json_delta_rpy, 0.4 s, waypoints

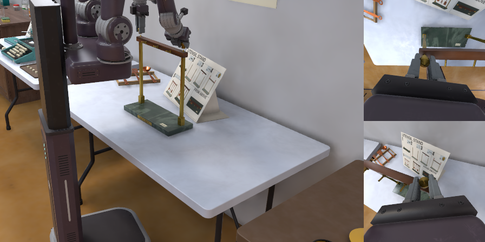R 414 -16 1175, 55 55 -62, 71 -71 0, 24. L 329 302 1174, 0 0 -100, 9 -100 0, 24. Base. Camera -327 -1590 1622, 39 82 -42, 91 -42 3

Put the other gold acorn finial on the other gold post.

{"right": {"position": {"x": -0.4, "y": 0.2, "z": -9.3}, "grip": 0.00}, "left": {"position": {"x": -0.6, "y": -0.3, "z": -9.8}, "rotation": {"roll": 0.0, "pitch": -0.1, "yaw": 0.0}, "grip": 0.00}}
